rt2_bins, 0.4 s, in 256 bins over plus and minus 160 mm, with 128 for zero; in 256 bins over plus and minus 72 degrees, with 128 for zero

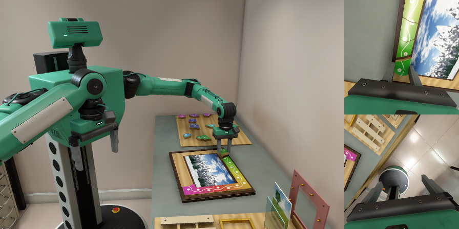R 448 -225 293, 0 -1 -100, 0 -100 1, 110. L 537 424 52, 0 0 -100, -70 -71 0, 38. Base. Camera 981 -581 638, -57 75 -35, 80 60 -1

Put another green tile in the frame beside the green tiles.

0 128 128 128 128 128 128 0 127 127 124 128 128 128 190 128 128 128
